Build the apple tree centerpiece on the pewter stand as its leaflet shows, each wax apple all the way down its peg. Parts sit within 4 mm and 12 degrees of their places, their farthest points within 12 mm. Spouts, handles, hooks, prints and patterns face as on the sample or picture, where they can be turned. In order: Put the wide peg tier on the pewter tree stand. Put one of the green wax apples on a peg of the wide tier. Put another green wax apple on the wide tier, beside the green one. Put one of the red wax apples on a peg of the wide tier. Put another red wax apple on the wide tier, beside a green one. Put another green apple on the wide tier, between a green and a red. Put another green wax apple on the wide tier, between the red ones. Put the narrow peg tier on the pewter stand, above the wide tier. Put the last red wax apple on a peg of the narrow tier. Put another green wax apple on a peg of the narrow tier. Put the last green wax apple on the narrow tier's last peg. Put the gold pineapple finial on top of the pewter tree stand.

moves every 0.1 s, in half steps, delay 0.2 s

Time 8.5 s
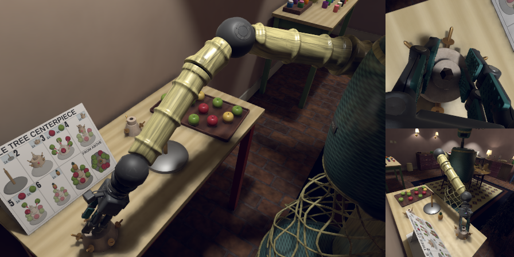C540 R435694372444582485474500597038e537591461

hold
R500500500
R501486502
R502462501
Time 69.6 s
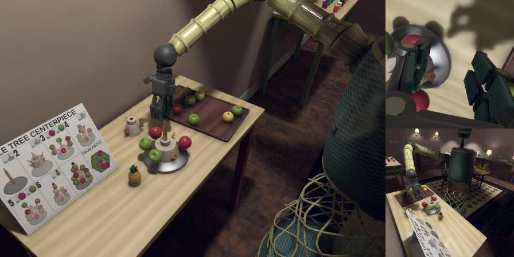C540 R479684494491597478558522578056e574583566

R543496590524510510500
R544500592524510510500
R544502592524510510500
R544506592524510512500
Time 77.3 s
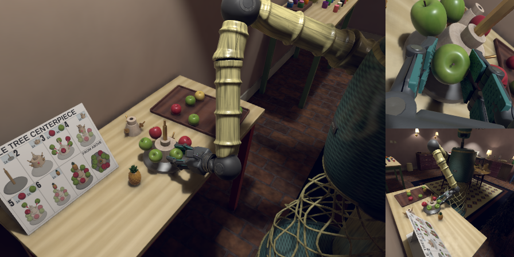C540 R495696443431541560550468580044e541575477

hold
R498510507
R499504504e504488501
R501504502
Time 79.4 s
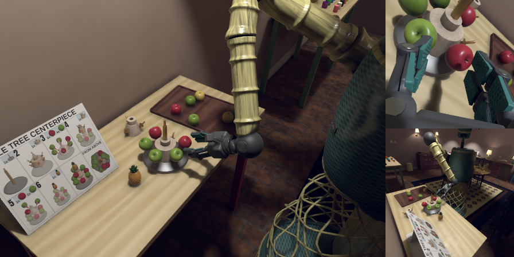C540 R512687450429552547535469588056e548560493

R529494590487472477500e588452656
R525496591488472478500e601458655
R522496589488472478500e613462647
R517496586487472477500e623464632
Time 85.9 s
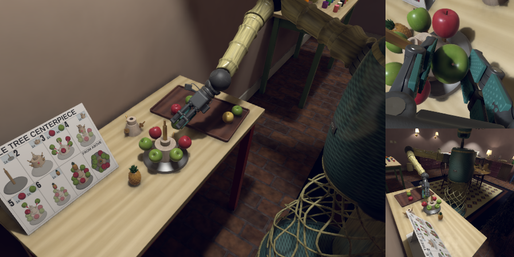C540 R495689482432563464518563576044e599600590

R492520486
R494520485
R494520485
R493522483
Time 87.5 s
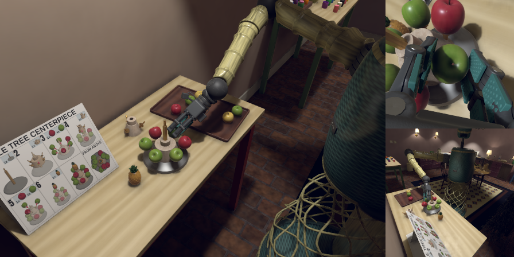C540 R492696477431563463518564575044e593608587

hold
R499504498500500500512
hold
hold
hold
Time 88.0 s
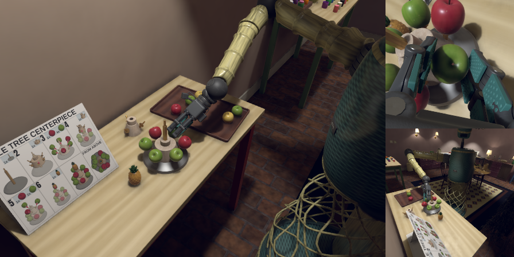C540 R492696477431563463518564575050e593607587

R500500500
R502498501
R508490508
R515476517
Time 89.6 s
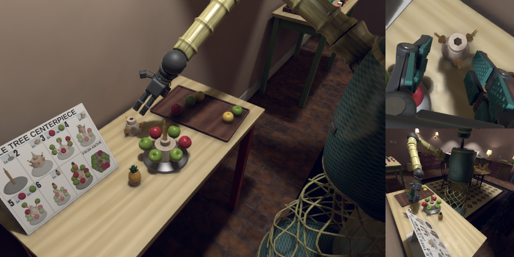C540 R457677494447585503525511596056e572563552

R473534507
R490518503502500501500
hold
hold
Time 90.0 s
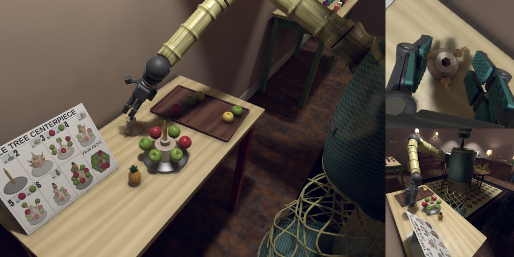C540 R447682497450586513526500597056e562567541

R499502498
R494512500
R488526501
R482540503
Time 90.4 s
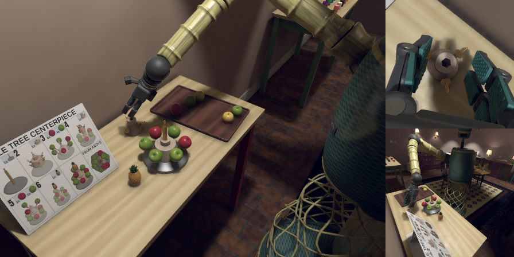C540 R447682496450585513525500597056e562567541

R482552503
R486552504502500499500
R492542502
R496524499500500500500
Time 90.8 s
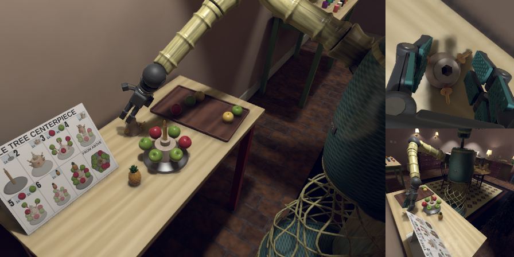C540 R443691497450586513526500597056e558573539

hold
R500502500
hold
hold
hold
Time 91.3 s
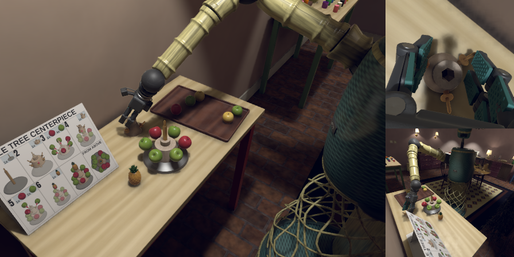C540 R442696497450586513526500597056e556577538

hold
R502500499
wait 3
R500502500500500500475
hold
hold
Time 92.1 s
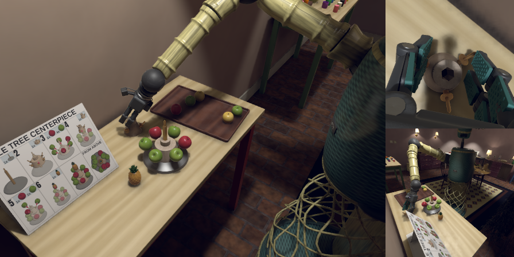C540 R443695497450586513525500597056e556577538

hold
hold
R500502500500500500492
hold
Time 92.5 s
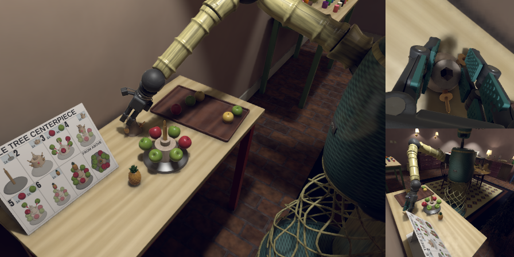C540 R443695497450586513525500597037e556577539

R499500498
R501486498
R501464498
R508442485500502500500
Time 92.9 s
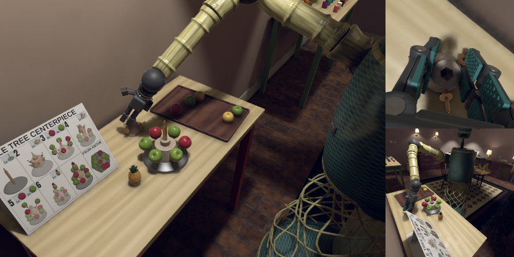C540 R443695497450586513525500597037e556577539

R520428461500506500500
R531428440500512500500
R538434425502518499500
R542442420502522499500
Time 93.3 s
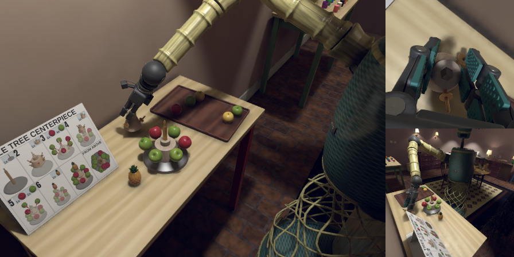C540 R445684494450586514527500596037e559569538

R544446419500522500500
R544448419500522500500
R546446419500522500500
R548448418500522500500
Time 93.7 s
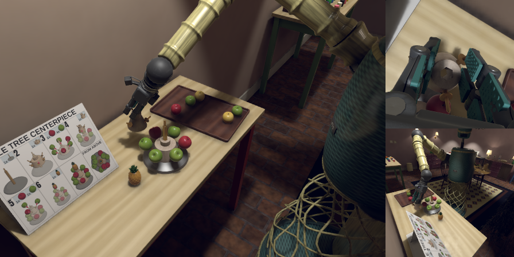C540 R453671477453586521541500591037e560557527

R551450420500522500500
R556452425501522498500
R561452429501522498500
R572456437500522500500
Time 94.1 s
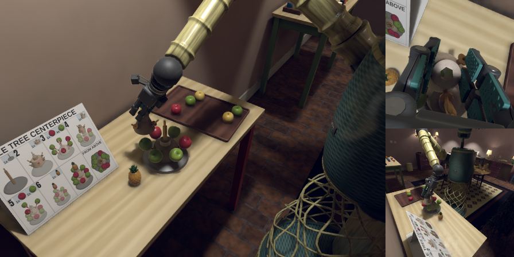C540 R464659460457585529556500583037e562547515

R584464450500520500500
R576474475500514500500
R552484502500508500500
R528492513
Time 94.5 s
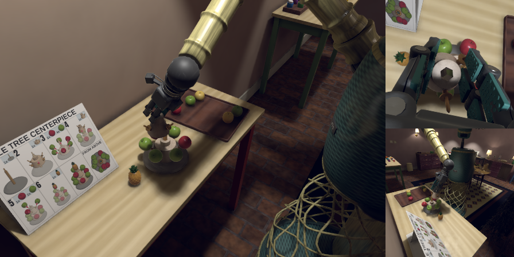C540 R479649446462585535568500573037e566537504

R511500509499502498500
hold
hold
hold
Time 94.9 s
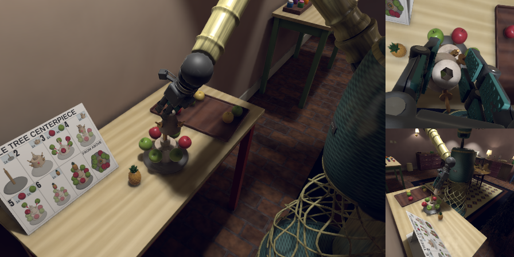C540 R487646447464586537571500571037e570533506

R491496521
R481494543
R476502554
R477514554
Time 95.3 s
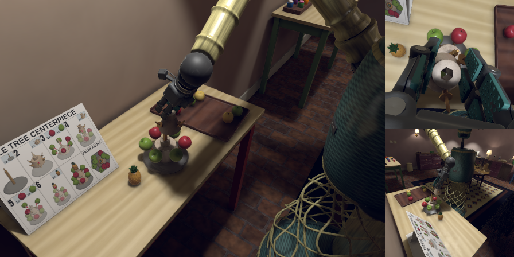C540 R486646449464586537571499571037e570533507

R485526535
R493536512
R501538502
R502534499
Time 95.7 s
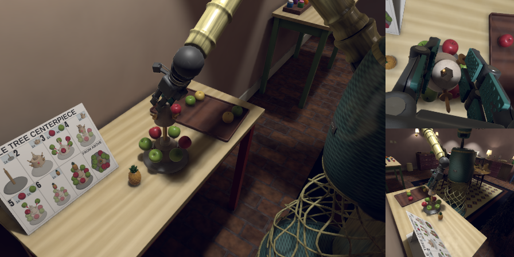C540 R481648459464586536571500571037e571535513

R502526499
R499522498
R499522498
R501524498
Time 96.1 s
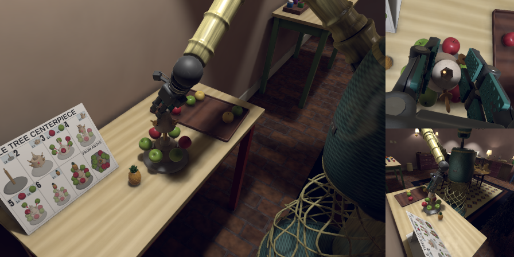C540 R481656460464586537571500571037e568538512

R501516498
hold
hold
R501518498
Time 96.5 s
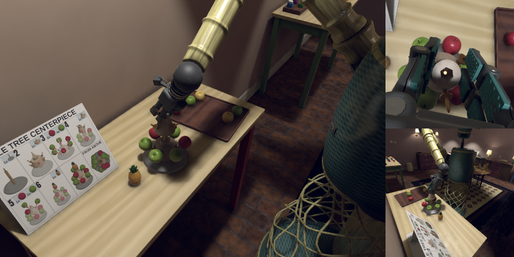C540 R481660460464585538571499571037e566540511

R499536498
R499550498
R501556496
R501548496
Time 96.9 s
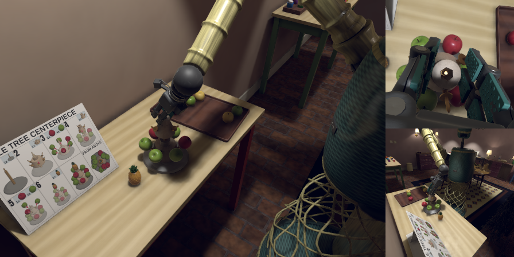C540 R481663460464585538571499570037e564542511

R501534496
R501518496
R501516496
hold
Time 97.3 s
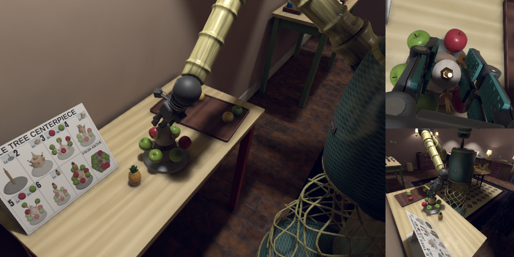C540 R481672460464585537571499570037e561546510

hold
R498502499500500500500
hold
hold
hold
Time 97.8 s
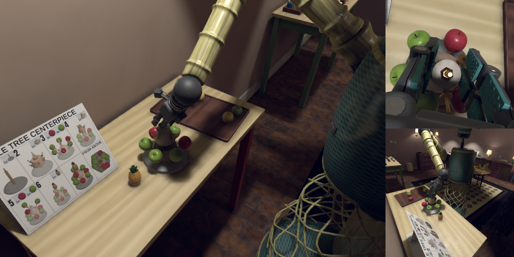C540 R481672460464585537571499570037e561546510

R500502500500500500500
hold
hold
hold
R499502498500500500519
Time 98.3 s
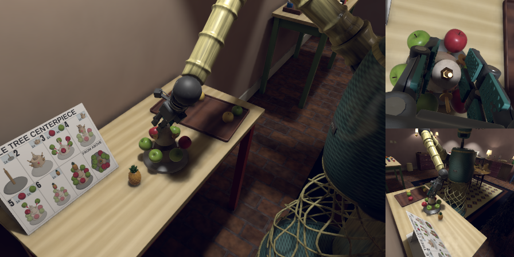C540 R481672460464585537571499570037e561546510

hold
hold
hold
R502502499
R503506497
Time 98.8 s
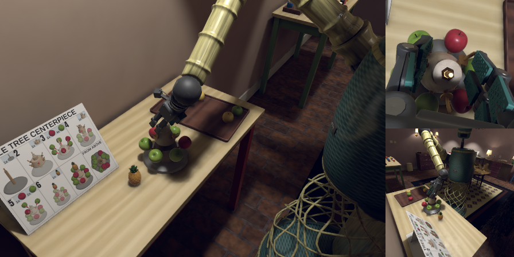C540 R481672460464585537571499570056e561546510

R506506492
R513490486
R521470486498498501500
R538452504498494499500
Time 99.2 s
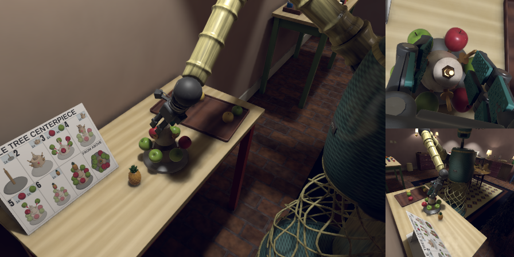C540 R482672459464585537571499570056e560546509

R552448529499490498500
R551464559499484498500
R543486580499480498500
R533504590499478498500
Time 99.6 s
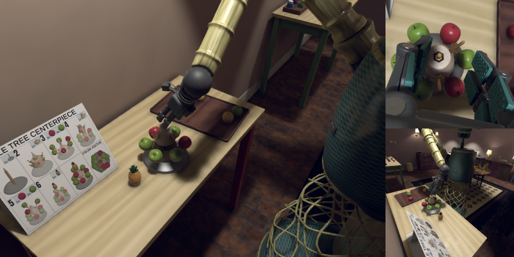C540 R489663460463586535568500573056e568538514

R528518594499478496500
R522524594499478496500
R517528593499480498500
R515532591499480498500
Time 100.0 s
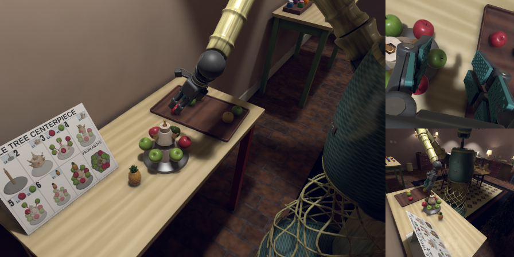C540 R497662479458587528555499584056e581537535

R512536590499478498500
R508540589499478498500
R503546588499478498500
R496552584499478498500
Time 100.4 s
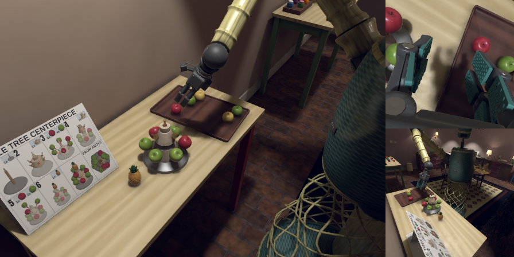C540 R501669500456587520540499592056e591542554

R490558577499480498500
R485566566499484498500
R483570552498486499500
R484566533500492500500
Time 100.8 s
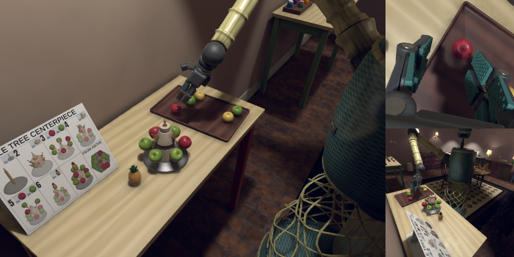C540 R500680519454588512524500597056e599552569

R488552516
R495528504
hold
hold
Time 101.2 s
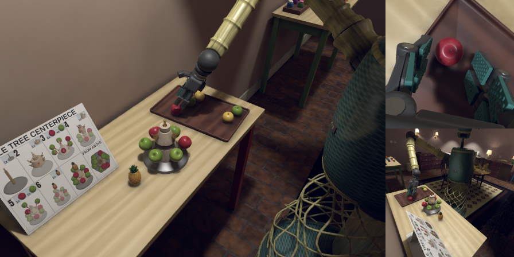C540 R497694527454589508518500598056e596561573

hold
R493518498
R487534499500498500500
R484544500
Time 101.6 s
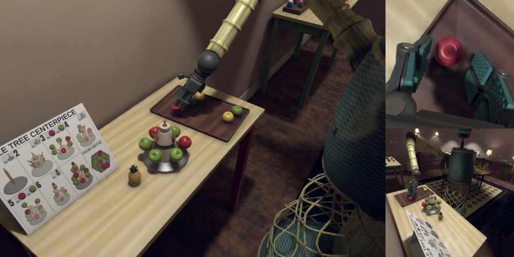C540 R497694527454588509518500598056e595562573

R482544501
R482538501
R485530500
R494516500
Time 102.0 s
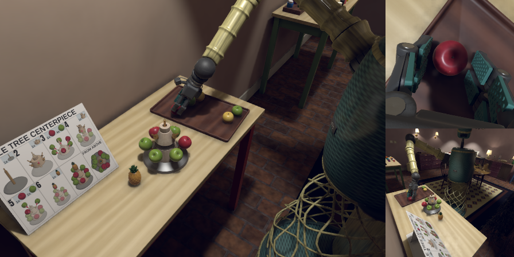C540 R493703528454588508517500598056e590568573

R500506500
hold
hold
R499502498500500500480
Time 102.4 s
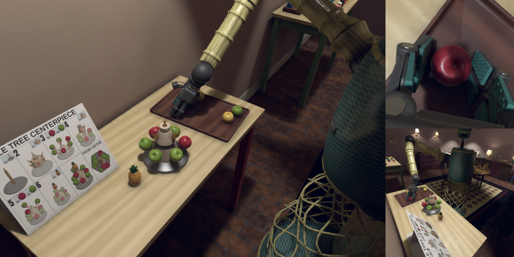C540 R492707528454588508517500599056e588571572

hold
hold
hold
hold
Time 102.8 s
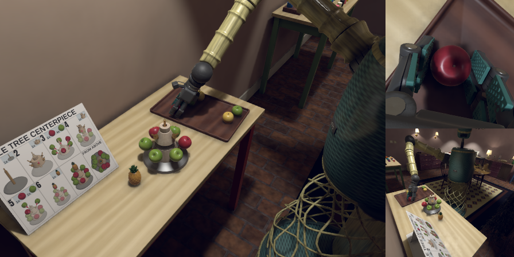C540 R492707528454588508517500599047e588571572

R502500499
R502494499
R499476498
R501452496
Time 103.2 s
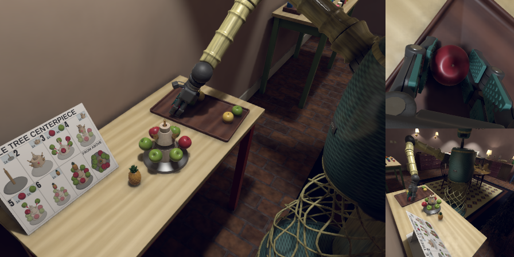C540 R492706528454588508517500599044e588571572

R512430482502498501500
R522414467506494507500
R532418450509488512500
R536430436513484517500
